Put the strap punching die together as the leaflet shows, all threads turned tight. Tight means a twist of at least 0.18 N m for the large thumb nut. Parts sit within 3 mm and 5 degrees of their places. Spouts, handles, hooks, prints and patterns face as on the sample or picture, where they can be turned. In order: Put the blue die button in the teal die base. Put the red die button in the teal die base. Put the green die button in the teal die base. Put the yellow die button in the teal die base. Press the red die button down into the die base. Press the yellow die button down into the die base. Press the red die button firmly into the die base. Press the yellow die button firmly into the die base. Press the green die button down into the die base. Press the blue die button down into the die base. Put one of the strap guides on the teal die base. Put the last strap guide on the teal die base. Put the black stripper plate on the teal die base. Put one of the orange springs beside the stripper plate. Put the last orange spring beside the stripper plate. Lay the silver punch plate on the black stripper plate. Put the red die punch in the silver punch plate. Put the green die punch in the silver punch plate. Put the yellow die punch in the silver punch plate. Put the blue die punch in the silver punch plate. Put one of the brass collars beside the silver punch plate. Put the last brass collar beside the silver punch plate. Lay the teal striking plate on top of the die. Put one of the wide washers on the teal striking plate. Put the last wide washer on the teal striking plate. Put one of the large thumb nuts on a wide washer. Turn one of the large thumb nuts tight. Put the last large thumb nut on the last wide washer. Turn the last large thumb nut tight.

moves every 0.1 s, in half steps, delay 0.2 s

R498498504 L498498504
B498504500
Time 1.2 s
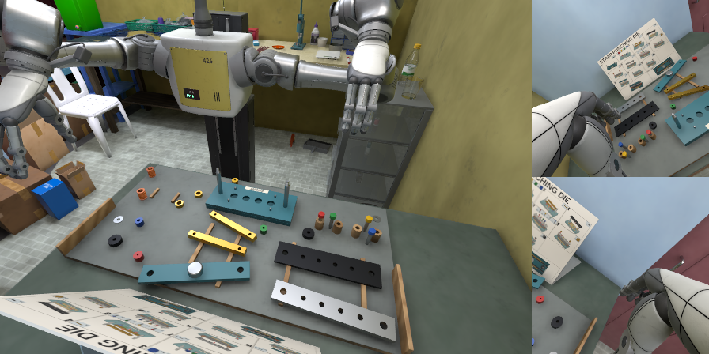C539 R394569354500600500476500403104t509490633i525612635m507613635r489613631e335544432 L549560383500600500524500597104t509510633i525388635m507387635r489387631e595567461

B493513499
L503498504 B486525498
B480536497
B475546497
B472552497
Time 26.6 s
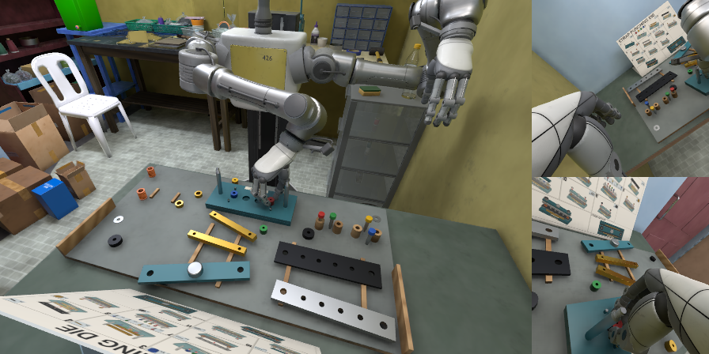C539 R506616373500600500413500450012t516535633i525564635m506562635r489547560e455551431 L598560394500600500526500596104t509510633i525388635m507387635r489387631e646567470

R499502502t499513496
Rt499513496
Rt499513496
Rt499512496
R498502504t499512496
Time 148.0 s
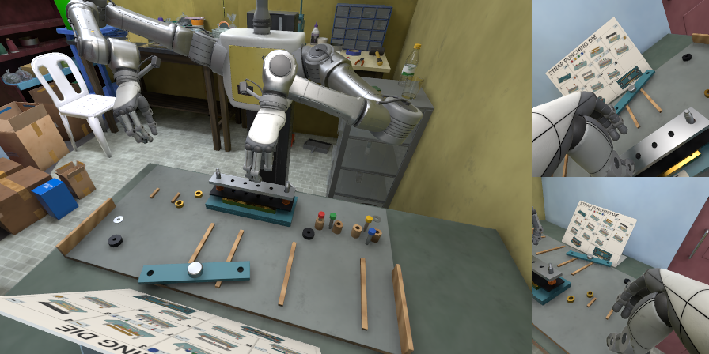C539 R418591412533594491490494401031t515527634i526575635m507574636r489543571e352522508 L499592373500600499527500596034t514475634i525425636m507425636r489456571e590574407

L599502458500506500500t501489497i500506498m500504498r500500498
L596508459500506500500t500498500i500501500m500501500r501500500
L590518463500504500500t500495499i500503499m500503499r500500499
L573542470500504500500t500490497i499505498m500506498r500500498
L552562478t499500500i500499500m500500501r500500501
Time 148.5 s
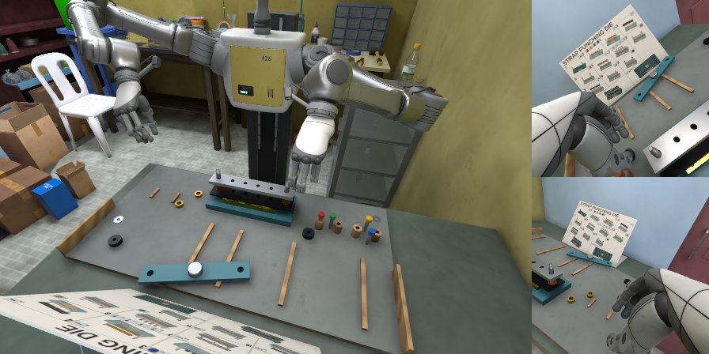C539 R418590412533594491490494401031t515527634i526575635m507574636r489543571e352522508 L522592363500600500532500595020t516467633i525431635m507430634r489456571e611570420

L527562488t499505501i500496501
L510548498i501495502m500496502
L501526503
hold
hold
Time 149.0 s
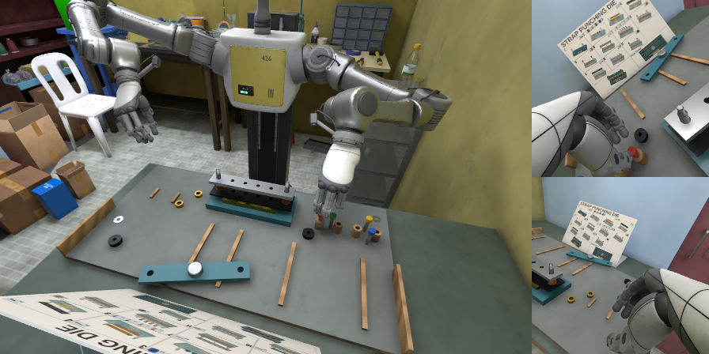C539 R418591412533594491490494401031t515527634i526575635m507574636r489543571e352522508 L537606357500600500534500594022t516468634i525430635m507430636r490456571e619575428

hold
hold
L500506500
L500516500
L499520502
L501518503
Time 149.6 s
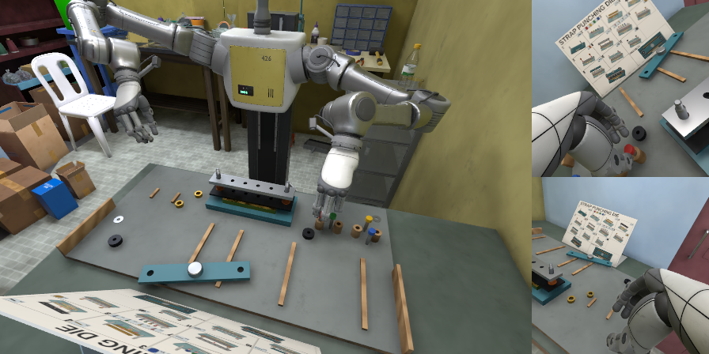C539 R418591412533594491490494401031t515527634i526575635m507574636r489543571e352522508 L537608357500600500534500594023t515469634i526430636m507430635r490456572e619576428

L501510503
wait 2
Lt500499501i500502500m500502500
Lt501496501i500505500m500505500
Li500506500m500505500
Lt501494500i500506500m500505500
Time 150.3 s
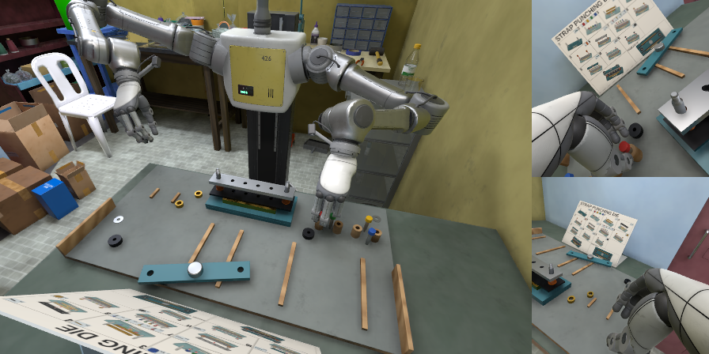C539 R418591412533594491490494401031t515527634i526575635m507574636r489543571e352522508 L537612357500600500534500594023t515469634i526430636m507430635r490456572e619578428

Lt501494500i500506500m500505500
Lt501494500i500506500m500505500
Lt500499500i500506500m500506500
Lt501495498i499502499m500502499r500500499
L501500503t501490496i499503498m500503497r500500497
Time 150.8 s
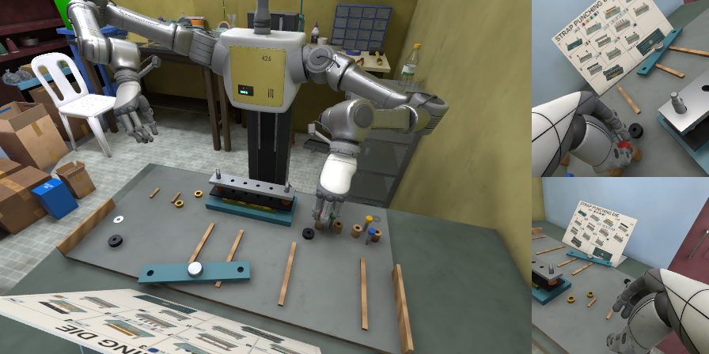C539 R418591412533594491490494401031t515527634i526575635m507574636r489543571e352522508 L536612357500600500534500594009t516463635i526438636m507437636r490456572e619578428

Lt502484495i498503498m500503497
Lt501487496i499505498m500505497r500500497
L499494502t501489497r500500497
L499488502t501490497i499507498r500500497
L499472502t501490497r500500497
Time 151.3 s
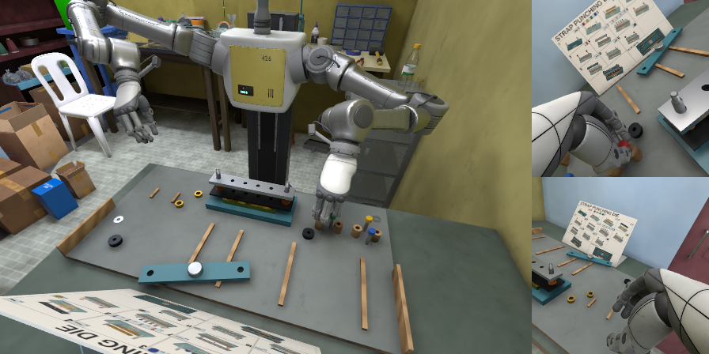C539 R418591412533594491490494401031t515527634i526575635m507574636r489543571e352522508 L537612357500600500534500594007t517461634i526438636m507437635r490456569e619578428

L499452502498502499500t501489497i498506498r500500497
L490426507498504499500t501489497r500499497
L478408514500508500500t501489497r500499497
L460408523502514501500t501489497
L441420532500518500500t501489496r499499498e465464466
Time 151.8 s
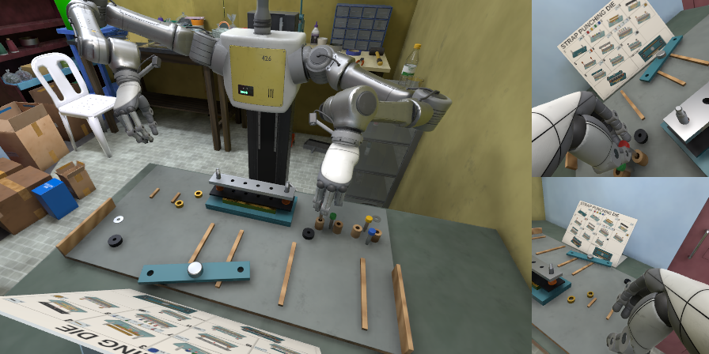C539 R418591412533594491490494401031t515527634i526575635m507574636r489543571e352522508 L536602357500600499535501594007t517461634i526439636m507437635r490456564e619573427

L427436539500524500500t501489496
L420450544500528500500t501489496r500499499
L420464544502526501500t501489497r500499499
L426478541502524501500t501489497
L441510532500520500500t500489497
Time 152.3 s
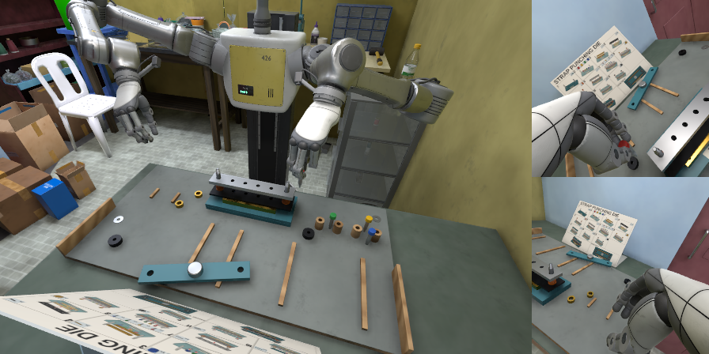C539 R418591412533594491490494401031t515527634i526575635m507574636r489543571e352522507 L519583365500600500552500585007t517461634i526439636m507437635r489454561e610565418

L461542522499514502500t500489497
L482552511t500489497
L496544505t500489496
L500524504t500489496
Lt500489496
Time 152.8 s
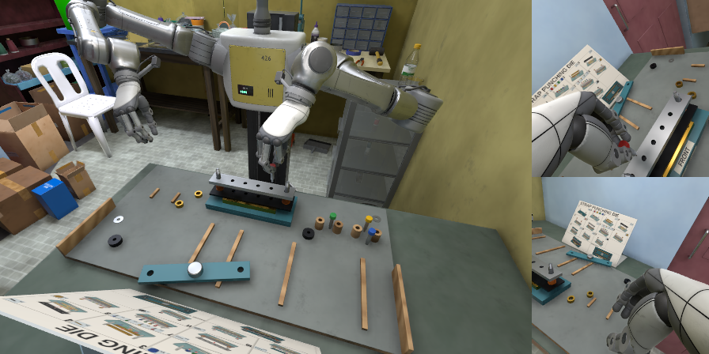C539 R418591412533594491490494401031t515527634i526575635m507574636r489543571e352522507 L506588372500600500564500577007t517461635i526439636m507437635r489454560e603569414

Lt500489497
L502498501t500489497
Lt500489497
Lt500489496
L503498504499500502500t500489496
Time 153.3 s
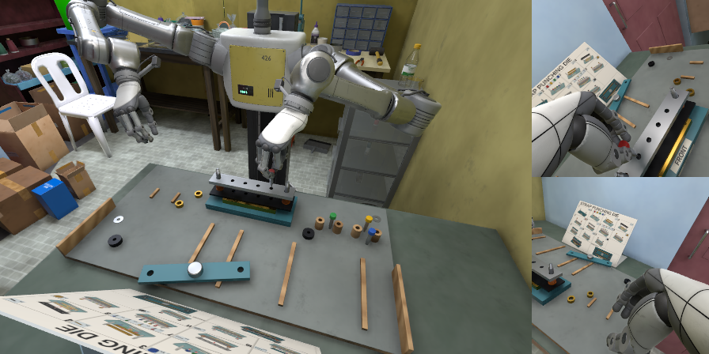C539 R418591412533594491490494401031t515527634i526575635m507574636r489543571e352522508 L505591372500600500564500577007t517461634i526439636m507438635r489454560e603571414

L504500506497500505500t500489496
L502502505497500505500t500489497
L501502503t500489497
L501504503t500489497
L501506503t500489497
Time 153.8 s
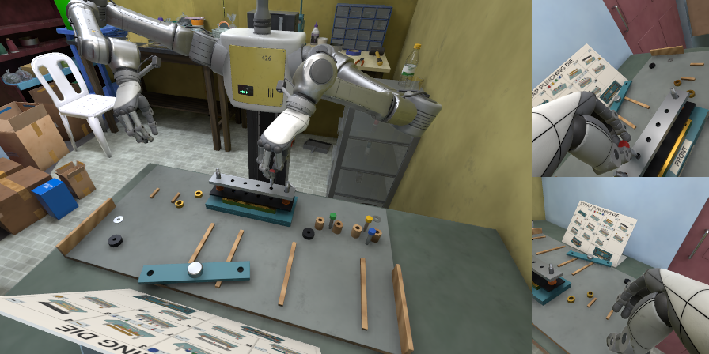C539 R418590412533594491490494401031t515527634i526575635m507574636r489543571e352522508 L506592372497600499564503577007t517461634i526439636m507438635r489454560e604573415

L501508503t500489496
L501508503t500489496
L501508503t500489496
L501508503t500489497
L499510502t500489497m499505498
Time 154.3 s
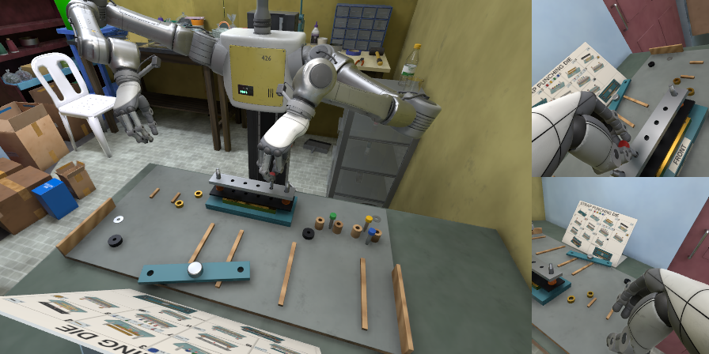C539 R418591412533594491490494401031t515527634i526575635m507574636r489543571e352522508 L506594372497600499564503577007t517461634i526439636m507438635r489454560e605574416

L499512502t500489497
L502518501t500489497
L502526501t500489497i499506498
L501528503t499493498i500504498m500503499
L501522503t499493497
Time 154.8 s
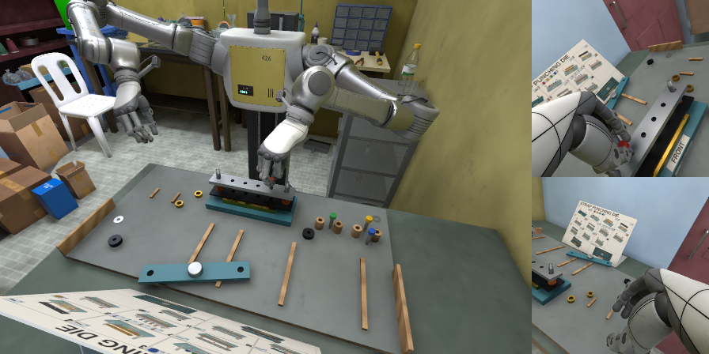C539 R418591412533594491490494401031t515527634i526575635m507574636r489543571e352522508 L506597372497600499564503577007t517461634i525439636m506438635r489454560e605576416

L501512503t499493498
L501504503t499493498
Lt499493498
Lt499492498
Lt499491497m500504498
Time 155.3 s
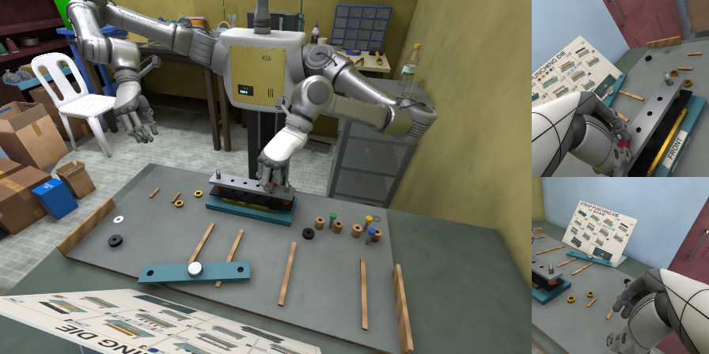C539 R418590412533594491490494401031t515527634i526575635m507574636r489543571e352522508 L506602373497600499564503577007t517461634i526439635m506437635r489454560e605579417

Lt499495498i499502499m500502499
Lt500501500i500501500m500501500
Li500499500m500499500
Lt500501500
Lt500501500i500499500m500499500
Lt500502500i500499500m500499500
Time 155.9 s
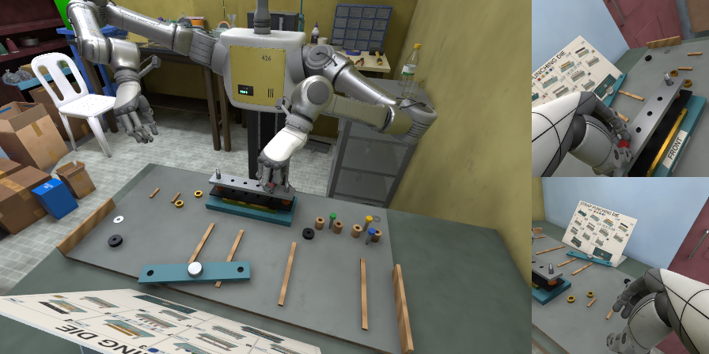C539 R418591412533594491490494401031t515527634i526575635m507574636r489543571e352522507 L506602373497600499564503577009t517462634i527438635m506437636r489454560e605579417

Lt499506501i500495500m500495500r500500501
Lt498509500i500491499m500492499r500502505
Lt498510501i499493500m500494500r500501506
L502500501t498509500i499497500m500498500r500501506
Lt499506500r500501506
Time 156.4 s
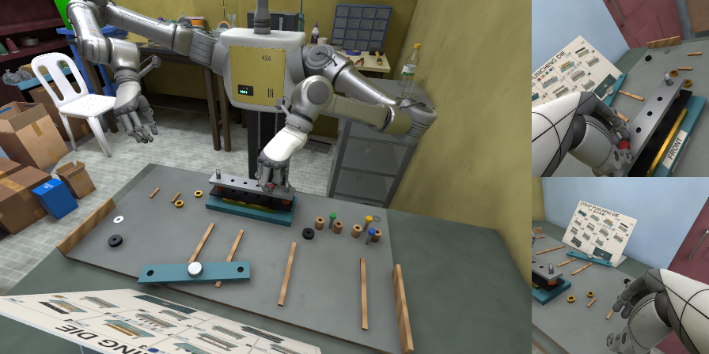C539 R418591412533594491490494401031t515527634i526575635m507574636r489543571e352522507 L506602373497600499564503577017t516465634i527433635m506431635r489454562e605579417

hold
Lt500499500r500501503
Lt501496500m501500500
L501494503r500500501
L501488503
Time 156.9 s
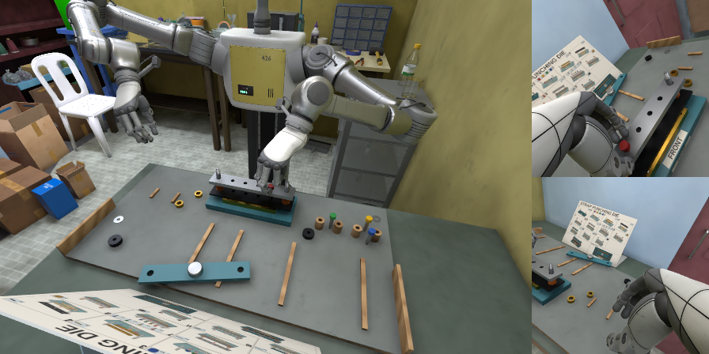C539 R418591412533594491490494401031t515527634i526575635m507574636r489543571e352522507 L506603372497600499564503577028t515474634i526430635m506429635r489456570e606579417

L502476501t500497500i500501500m500502500
L504464502t500493499i499503500m499504499r500500498
L512458497500496500500t500499500i500500501m499500500r500500501
L527460490500492500500t500501500i500499500m500498500r500500501
L547476480500484500500
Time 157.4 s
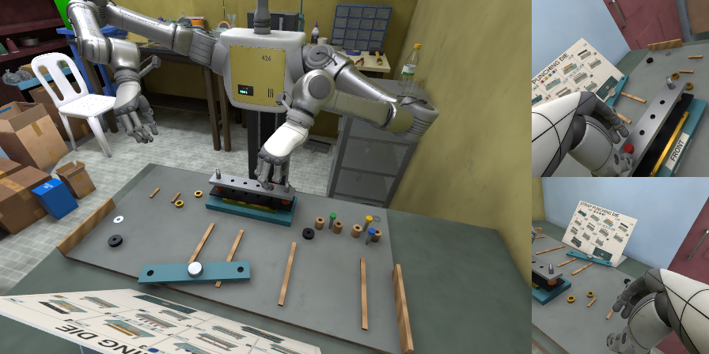C539 R418591412533594491490494401031t515527634i526575635m507574636r489543571e352522508 L506598372497600499564503577021t516468634i525431635m507431635r489456571e605577417

L566500471501478498500
L580516466501474498500t500501500
L585520465501472498500
L586522463501472498500
L584522462502472496500
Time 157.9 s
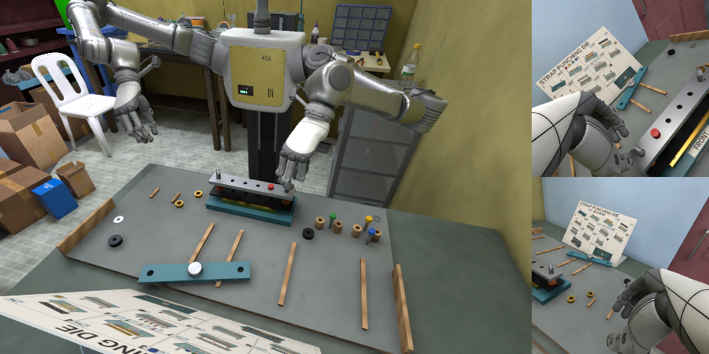C539 R418591412533594491490494401031t515527634i526575635m507574636r489543571e352522508 L520595366498600499551502586023t515469634i525430635m507429635r489456572e613573421

L577524467502474496500e528496526
L563528474501480498500e521498521
L543532483499486497500
L521536492499492497500
L505526498
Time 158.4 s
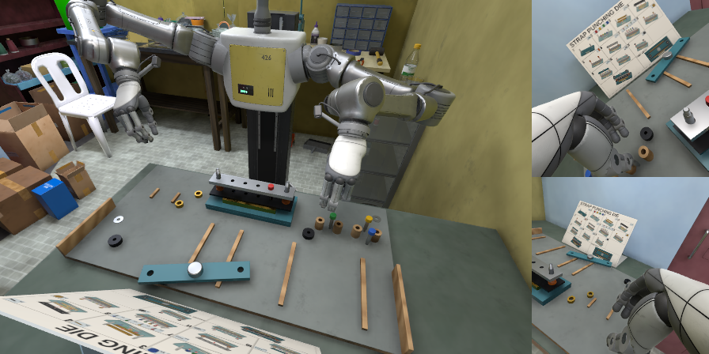C539 R418590412533594491490494401031t515527634i526575635m507574636r489543571e352522507 L541602357499600500530500595024t515469634i525430635m507429635r489456572e622571430

L499514502
hold
hold
hold
hold
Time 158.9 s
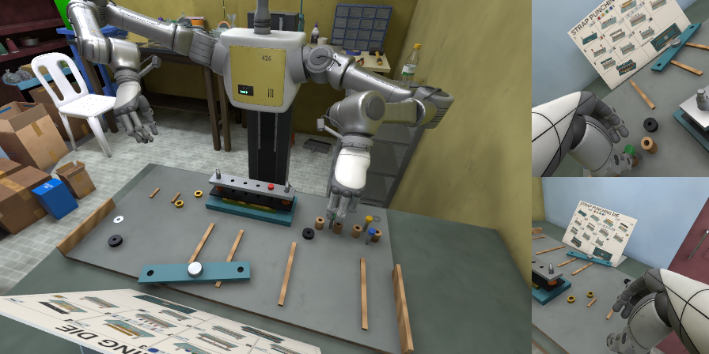C539 R418590412533594491490494401031t515527634i526575635m507574636r489543571e352522507 L543607356500600500526500596024t515469634i525430635m507429635r489456572e622574431

L501506503
L501516503
L501520503
L502518501499500502500
hold
L501502503
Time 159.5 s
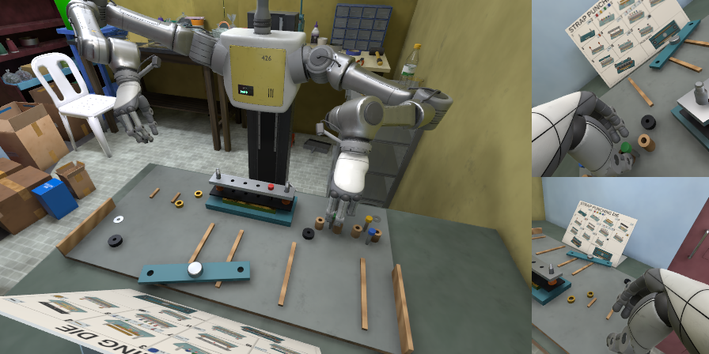C539 R418591412533594491490494401031t515527634i526575635m507574636r489543571e352522507 L544611356500600500526500596024t515469634i525430635m507429635r489456572e623576431

hold
L499498502
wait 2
Lt500497500i500503500m500503500
Lt501496500i500504500m500505500
Li500504500
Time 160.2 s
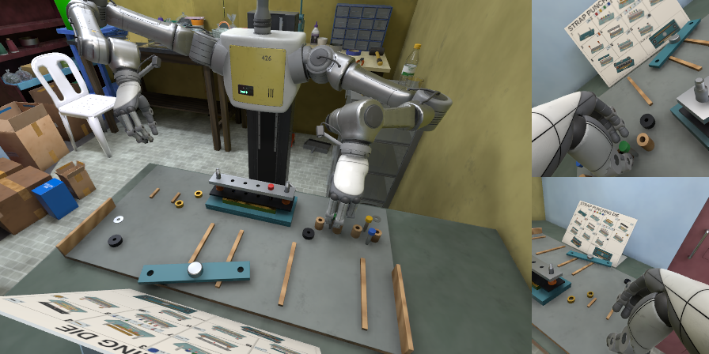C539 R418591412533594491490494401031t515527634i526575635m507574636r489543571e352522507 L544612356500600500526500596024t515469634i525430635m507429635r489456572e623577432

Lt501497500i500504500m500505500
Lt500497500i500504500m500505500
Lt500497500i500504500m500505500
Lt500497500i500505500m500505500
Lt500501500i500505500m500502500
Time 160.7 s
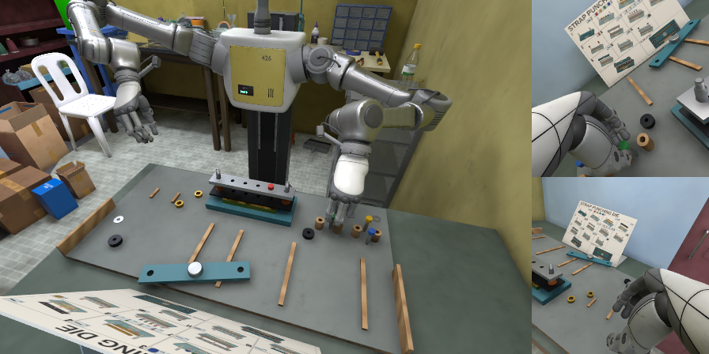C539 R418591412533594491490494401031t515527634i526575635m507574636r489543571e352522507 L544612356500600500526500596012t516464634i526436635m507437635r489456572e623577432

Lt500499500i500501500
Lt501494498i499501499m500502498r500500499
Lt501488497i499502499m500504498r500500497
Lt501487496i499504498
L501496503t501489497m499505498r500500497
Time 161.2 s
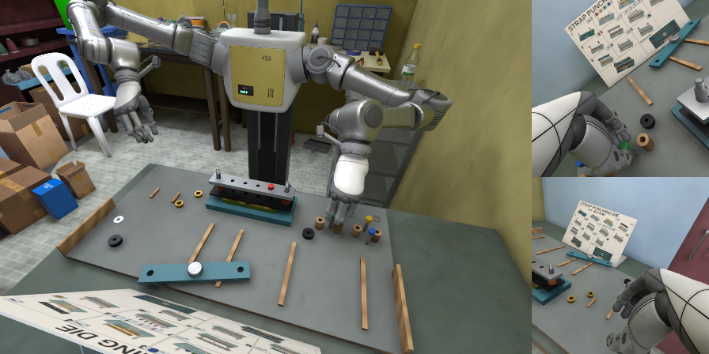C539 R418591412533594491490494401031t515527634i526575635m507574636r489543571e352522507 L544612356500600500526500596009t516464634i525438635m507439635r489456571e623577432

L501494503t501490497i499506498m499506497r500500497
L499480502t501490497r500500497
L499460502t501490497r500500497
L499434502t501490497m500505498r500499497
L501410503t500490497r500499497
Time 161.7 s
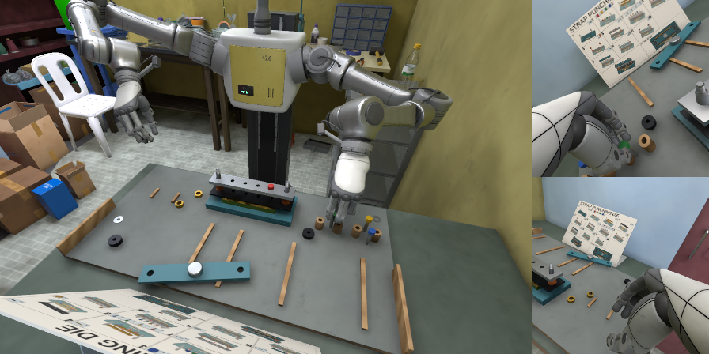C539 R418591412533594491490494401031t515527634i526575635m507574636r489543571e352522507 L544609356500600500526500596007t517462634i526438635m506439635r489456566e623576432

L493396506t500490497r500499497
L480396510t500490497r500499497
L456412519500502500500t500490497
L431440530500504500500t500490497r500499498
L412472536501504498500t500490497r500499499
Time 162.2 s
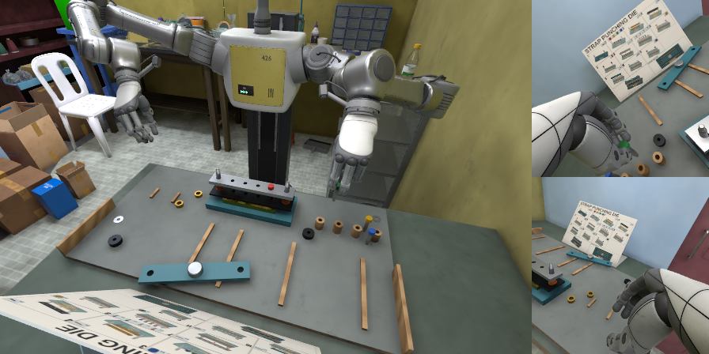C539 R418590412533594491490494401031t515527634i526575635m507574636r489543571e352522507 L541585357499600499526501596007t516462634i526438635m507439635r489455561e620565428

L404494541500506500500t500490497
L401508542t500490497
L401512542500504500500t500490497e427512453
L401512542500506500500t500490497e424510456
L400510544t500490497e422512459
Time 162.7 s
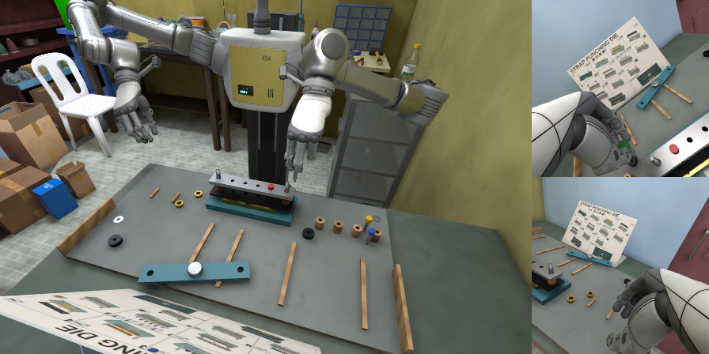C539 R418591412533594491490494401031t515527634i526575635m507574636r489543571e352522507 L516582366500600499530501595007t516462634i526438635m507439635r489454560e606565415

L406514540501504503500t500490497
L417520536501504503500t500490497
L439528527500504500500t500490497
L468534516500502500500t500490497
L490530507t500490497
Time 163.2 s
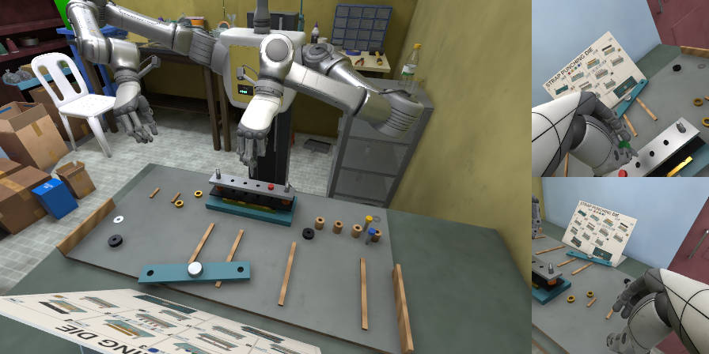C539 R418591412533594491490494401031t515527634i526575635m507574636r489543571e352522507 L491586376499600500534501594007t516462634i526438635m507439635r489454560e586568405

L501516503t500490497
Lt500490497
Lt500490497
Lt500490497
L501500503499500502500t500490497
L501502503496500503500t500490497
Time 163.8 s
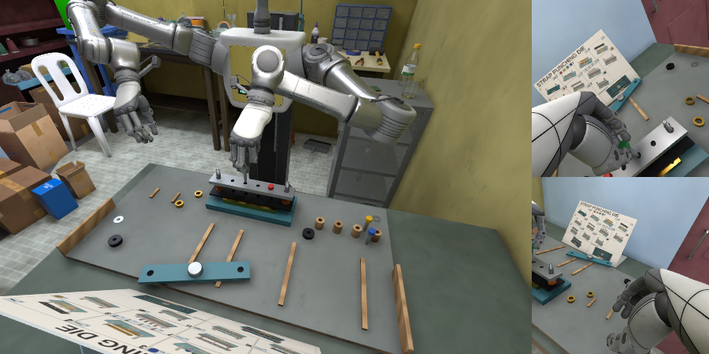C539 R418591412533594491490494401031t515527634i526575635m507574636r489543571e352522507 L489591377499600500535500594007t516462634i526438635m507439635r489454560e582572404

L501504503t500490497
L504506502t499490497
L502506501t499490497i499506498
L501508503t499490497
L501508503t499490497
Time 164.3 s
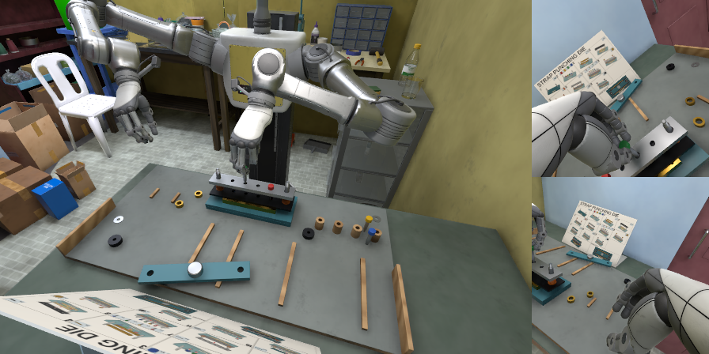C539 R418591412533594491490494401031t515527634i526575635m507574636r489543571e352522507 L489593377498600498535502594007t516462634i526438635m507439635r489454560e583573405

L501510503t499490497
L502510501t499490497m500504499
L502512501t499490497i498506498
L504518502t499490497
L503526504t499490497
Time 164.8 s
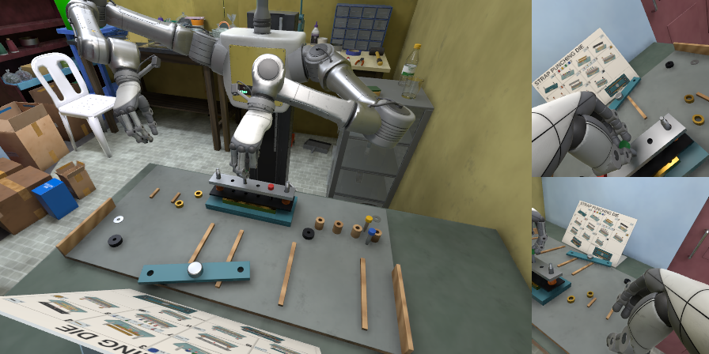C539 R418591412533594491490494401031t515527634i526575635m507574636r489543571e352522507 L489596377498600498535502594007t516462634i526439635m507439635r489454560e583575405

L501526503t499490497
L502520501499500502500t499490497
L502514501t499490497
Lt499490497
Lt499490497
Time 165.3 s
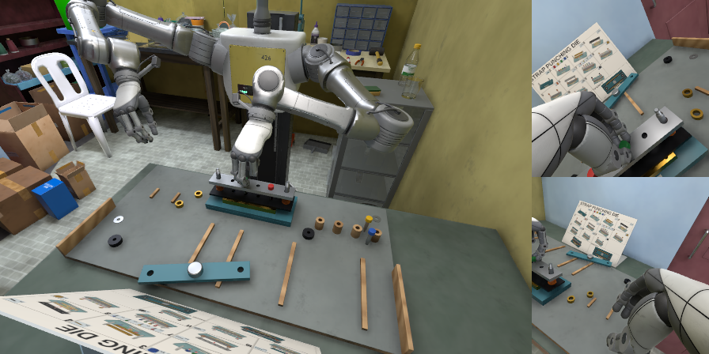C539 R418591412533594491490494401031t515527634i526575635m507574636r489543571e352522507 L489602377498600498535503594007t516462634i525438635m507439636r489454560e584579406

Lt499490497
Lt499490497
Lt499495499i499503499m500502499
Lt500499500i500501500m500501500
Lt500501500i500499500m500499500
Lm500499500
Lt500501500i500499500m500499500
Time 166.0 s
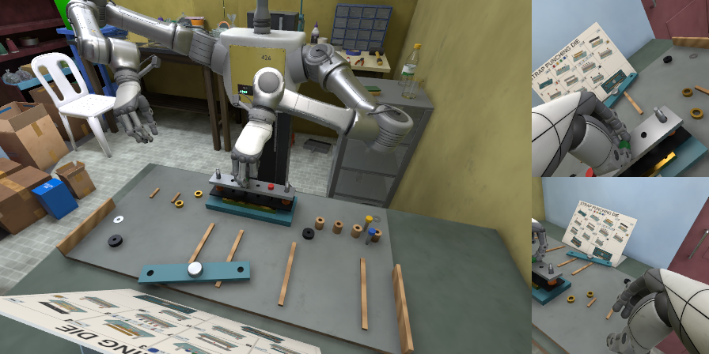C539 R418591412533594491490494401031t515527634i526575635m507574636r489543571e352522507 L489602377498600498535503594009t516463634i526438636m507439636r489454560e584580406

Lt500501500i500499500m500498500
Lt499505500i500494500m500494500
Lt499509500i500491499m500489499r500502505
Lt498510500i500494500m500492500r500503507
Lt499505500m500497500r500502508
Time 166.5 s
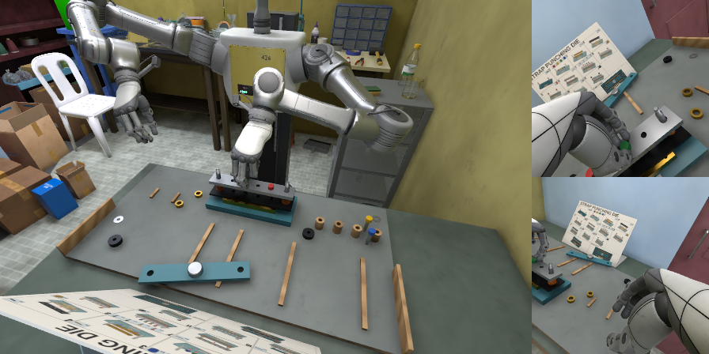C539 R418591412533594491490494401031t515527634i526575635m507574636r489543571e352522507 L489602377498600498535503594016t516466634i526434636m507434636r489454560e584580406

Lt500499500r500501506
Lt501496500r500500504
hold
hold
L501494503r500500501
